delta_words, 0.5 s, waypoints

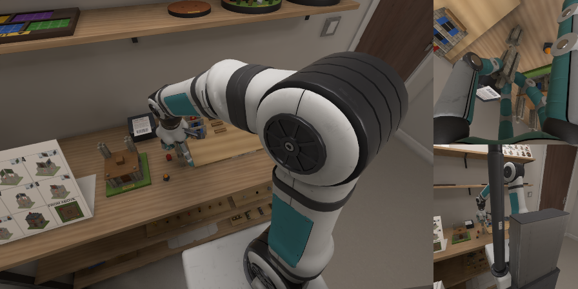R -154 555 488, -9 95 29, -94 1 -33, 21, tips 0 -20 146, 100 -33 140, 10 14 146, -10 14 146, -95 -31 142. Base. Head -18 49. Camera 717, 0 76 65, 100 0 0

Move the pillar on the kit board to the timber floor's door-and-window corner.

R left 125 up 5 near 55 tipaway 0 close 15t500512494i499501501m498492497r502491496l505501503 B500500500 E501500
